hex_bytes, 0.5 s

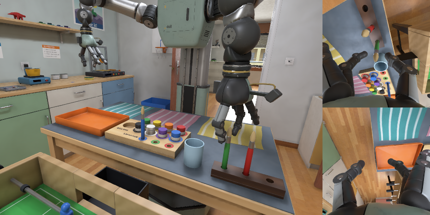R -390 47 952, 0 100 -1, 88 -1 -47, 56, tips 0 -38 145, 23 99 132, 0 36 147, -23 99 132. L 181 187 405, 4 100 3, -78 5 -62, 41, tips 0 30 145, 23 -102 129, 0 -29 147, -23 -102 129. Base. Camera 318, 1 29 96, 100 -2 0

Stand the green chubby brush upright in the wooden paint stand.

8008008008008008008DC80080080080080080080080080080080080080481098D800800800AC4800800800800800800800800800800800800800800800
